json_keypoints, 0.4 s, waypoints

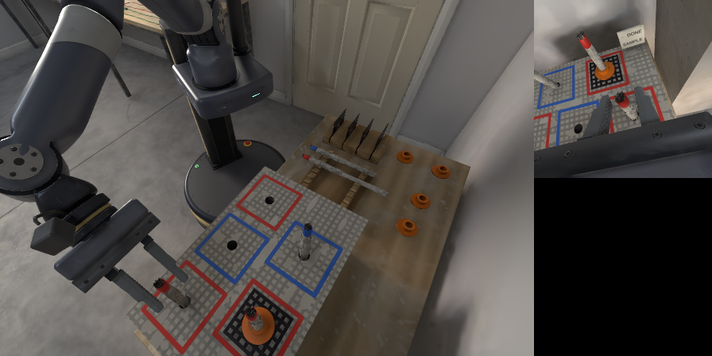R 688 -319 251, 69 31 -66, 40 -91 0, 34. Base. Camera 850 -227 609, -56 27 -79, 50 86 -6
{"arm": {"points": [605.6, -355.6, 329.6, 677.4, -293.9, 251.0, 699.4, -343.7, 250.9]}, "base": [0.0, 0.0, 0.000]}

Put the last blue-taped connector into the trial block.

{"arm": {"points": [561.0, -349.8, 387.0, 632.6, -293.2, 304.5, 655.1, -342.7, 308.0]}, "base": [-0.2, 0.0, 0.000]}
